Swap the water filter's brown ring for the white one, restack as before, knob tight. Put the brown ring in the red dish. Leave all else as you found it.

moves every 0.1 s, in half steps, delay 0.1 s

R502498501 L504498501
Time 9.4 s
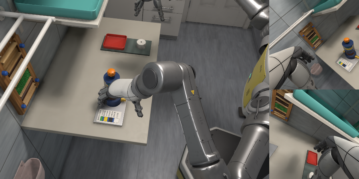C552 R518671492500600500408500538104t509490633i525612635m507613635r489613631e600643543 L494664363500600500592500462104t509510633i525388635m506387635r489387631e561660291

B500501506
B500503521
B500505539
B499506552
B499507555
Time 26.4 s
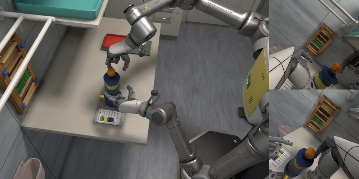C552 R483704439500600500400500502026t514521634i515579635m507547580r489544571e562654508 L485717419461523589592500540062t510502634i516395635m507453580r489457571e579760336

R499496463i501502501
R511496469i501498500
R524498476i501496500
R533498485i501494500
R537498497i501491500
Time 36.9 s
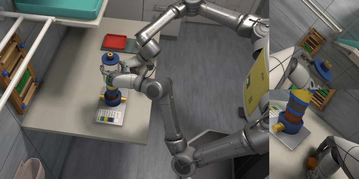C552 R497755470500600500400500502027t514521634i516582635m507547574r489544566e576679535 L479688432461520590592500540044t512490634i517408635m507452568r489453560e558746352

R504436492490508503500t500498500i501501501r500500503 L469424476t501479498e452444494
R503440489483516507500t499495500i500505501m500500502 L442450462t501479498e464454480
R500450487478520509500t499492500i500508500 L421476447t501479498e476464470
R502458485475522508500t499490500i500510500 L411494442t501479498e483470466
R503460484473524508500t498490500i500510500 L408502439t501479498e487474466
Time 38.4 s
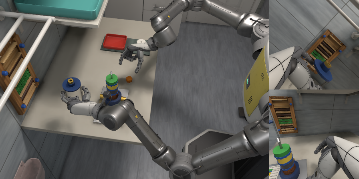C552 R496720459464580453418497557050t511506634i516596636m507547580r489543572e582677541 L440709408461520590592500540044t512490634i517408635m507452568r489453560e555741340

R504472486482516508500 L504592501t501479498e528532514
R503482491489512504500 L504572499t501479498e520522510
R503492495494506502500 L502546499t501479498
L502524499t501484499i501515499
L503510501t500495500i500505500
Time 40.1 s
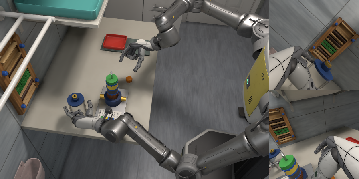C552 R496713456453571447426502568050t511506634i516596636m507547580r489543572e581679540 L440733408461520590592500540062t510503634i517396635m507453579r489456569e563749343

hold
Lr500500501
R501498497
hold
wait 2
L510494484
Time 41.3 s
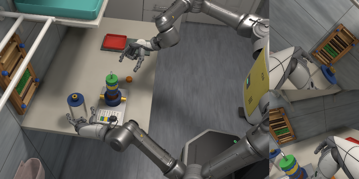C552 R496713455453571447426502567050t511506634i516596636m507547580r489543572e581679540 L447730395460521589591500541061t510502634i516397635m507453580r489456571e567750333

R501500502 L573494534492502496500t501496500i500505500e530524501
L582498562490502495500t501496500i500504500e529528520
L588502573489500493500t501496500e530532537
L590502574489500493500t500496500i500505500r500500499e530530541
L588500573490502495500t500500499i499500500r501500500
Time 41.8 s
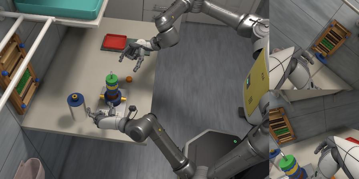C552 R495713455453571447426502567050t511506634i516596636m507547580r489543572e581679540 L467730407461530587591498541050t511495634i516404635m507453580r489456571e576757333

L582500569490502495500t500499500i500499500r501500500
L563500554492502496500r500500501
L543500537495502497500r499500500
L522500518
L508498506499500498500
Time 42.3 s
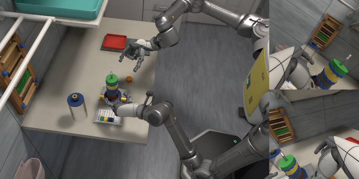C552 R495713456453571447426502567050t511506634i516596636m507547580r489543572e581679540 L484730420462537585591498541049t511494634i516404635m507453580r489456571e583763343

hold
hold
L497504511
L491510524
L486514536
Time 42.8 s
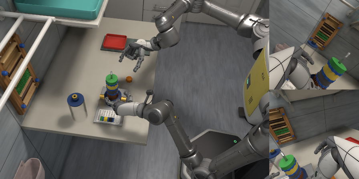C552 R495713455453571447426502568050t511506634i516596636m507547580r489543572e581679540 L483731422463537585591498541049t511494634i516404635m507453580r489456571e583763344

L483516541e487496527
L486514536499500503500
L490512528e484492509
L492508521500500500500e483490499
L494504514e484490497
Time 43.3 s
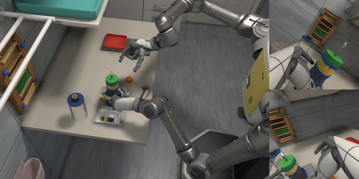C552 R495713456453571447426502568050t511506634i516596636m507547580r489543572e581679540 L479735431463538585591499541049t511494634i516404635m507453580r489456571e580762350

L498502507e491494497
Le495498497
hold
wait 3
L501498497
L501498496
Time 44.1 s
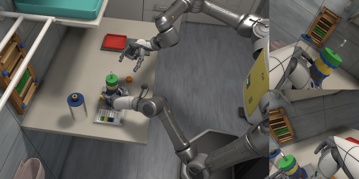C552 R495713455453571447426502568050t511506634i516596636m507547580r489543572e581679540 L478736433463538585591498541049t511494634i516404635m507453580r489456571e578761349

hold
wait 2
L501500502t501497500i500504500
Lt501494500i500507500
L501500502t502491500i500510500
Lt502490500i500510500
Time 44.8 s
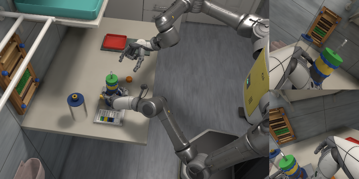C552 R495713456453571447426502568050t511506634i516596636m507547580r489543572e581679540 L478736433463538585591498541045t512491634i516408635m507453580r489456571e578761350

Lt502490500i500511500
Lt500501500i500506500
Lt500496499i501507499m500500499r500500499
Lt500486498i501514497m500500497r500500497
Lt501478497i502519496m500500496
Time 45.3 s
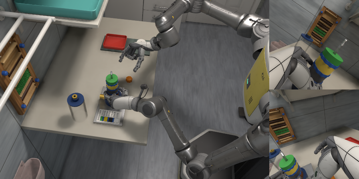C552 R495713455453571447426502567050t511506634i516596636m507547580r489543572e581679540 L478736433463538585591498541034t513486634i516417636m507453580r489456571e578761350

Lt501479497r500500497
Lt501476496i502521496m500500497r500500497
Lt501477496m500500497r500500497
Lt501477496m500500497r500499497
L502496499t501477496m500500497r500499497
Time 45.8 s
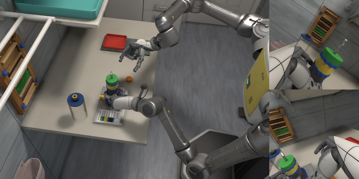C552 R495713455453571447426502567050t511506634i516596636m507547580r489543572e581679540 L478737433463538585591498541032t513484634i516418635m507453575r489456566e578761350

L502492499t501477496m500500497r500499497
L502486499t501477496m500500497r500499497
L501476497t501477496m500500497
L503468497t501477496m500499498r500499498
L504456499t501477496m500499498r500499499
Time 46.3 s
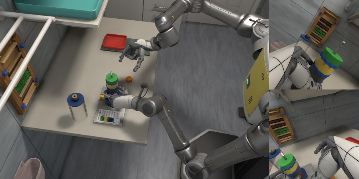C552 R495713455453571447426502568050t511506634i516596636m507547580r489543572e581679540 L478734433463538585591498541032t513484634i516419635m507453570r489455562e577760350

L502448499t501477496m500499499r500499499
L501446497t501477496m500499499
L501444497t501477496e468478499
L502446499t501477496e468476499
L504446499t501477496e470476503
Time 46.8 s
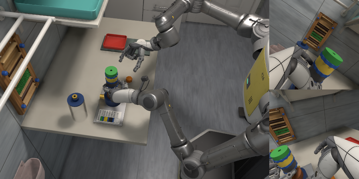C552 R495713456453571447426502568050t511506634i516596636m507547580r489543572e581679540 L478722433463538585591498541033t513484634i516418635m507451568r489453560e570756351

L504446499t501477496e470478505
L502448499t501477496e471476507
L502446499t501478496e471474507
L501446497t501477496
L503446497t501477496
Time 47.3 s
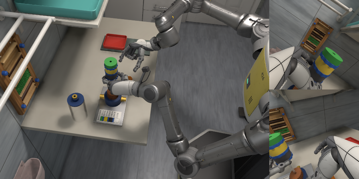C552 R495713456453571447426502568050t511506634i516596636m507547580r489543572e581679540 L478708433463538585591498541033t513484634i516418635m507451568r489453560e563750352

L505450496t500477496
L508464485t500477496
L514474471t500478496
L521488454t500478496
L528494441t500477496e514510452
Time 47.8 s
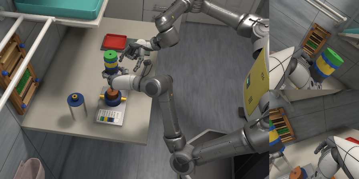C552 R495713456453571447426502567050t511506634i516596636m507547580r489543572e581679540 L479698430463538585591498541033t513484634i516418635m507451568r489453560e558745352

L530498434t500477496e518510444
R501498497 L531498432t500477496e521512445
R498506492 L531498432t500478496e523512447
R489518485 L531498432t500477496e525510446
R478536471 L529498439t500477496e524508450
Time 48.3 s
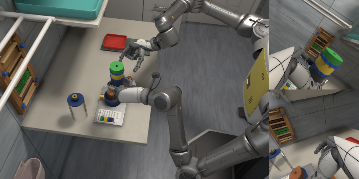C552 R495714455453571447426502567050t511506634i516596636m507547580r489543572e581679540 L487697413463538585591498541033t513484634i516418635m507451568r489453560e563748339

R468550460 L524498449t500477496e522506457
R462560453 L516498464t500477496
R459564450 L512498477t500477496
R460562452 L507498489t499477496
R463556457 Lt499477496
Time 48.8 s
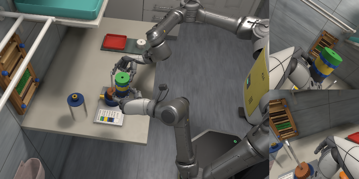C552 R486728444454571447426502567050t511506634i516596636m507547580r489543572e572688529 L492697401463538585591498541033t513484634i516418635m507451568r489453560e568750329

R473542469 Lt499477496
R485528478 Lt499477496
R491518486 Lt499477496
R493512490 Lt499477496
Lt499477496
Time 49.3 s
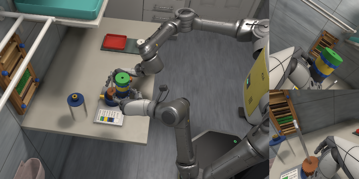C552 R479738436453571447426502567050t511506634i516596636m507547580r489543572e567695519 L492697400463538585591498541033t513484634i516418635m507451568r489453560e569750328

Lt499477496
R503498501 Lt499477496
Lt499477496
Lt499477496
Lt499477496
R503498501 Lt499477496i503522496
